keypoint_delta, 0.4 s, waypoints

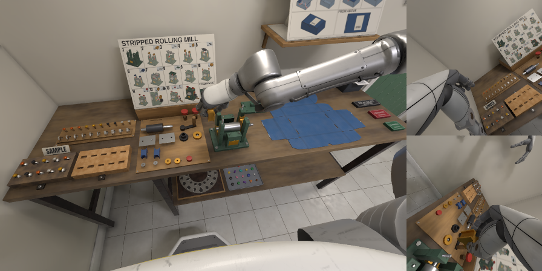R 30 401 431, -7 91 42, -98 0 -17, 17, tips 16 35 133, 25 69 135, 7 69 135, -11 46 60. L -568 159 219, 0 100 0, 16 0 -99, 104, tips 9 10 133, 25 -112 135, 6 -113 135, -11 -113 131. Base. Head -9 51. Camera 604, 0 78 62, 100 0 0

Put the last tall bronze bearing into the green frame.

R541513525487501497516501502t501524491i498488496m499489496r500500500 L501500500 B500500500
